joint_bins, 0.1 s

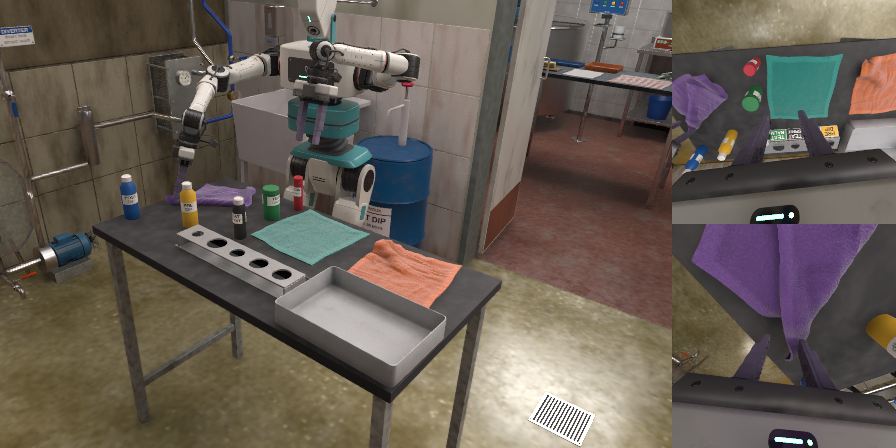R joints 87 10 -109 39 -92 65 -100, 697 -190 36, 28 -12 -95, 71 69 12, 50. L joints 113 42 -97 81 97 -88 34, 582 260 281, 26 -2 -96, 8 100 0, 50. Torso joints 391. Base. Camera 1928 1096 791, -79 -42 -45, -49 87 3

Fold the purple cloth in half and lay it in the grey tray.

131 130 128 132 128 131 129 100 127 127 128 129 127 129 130 100 128 128 128 128
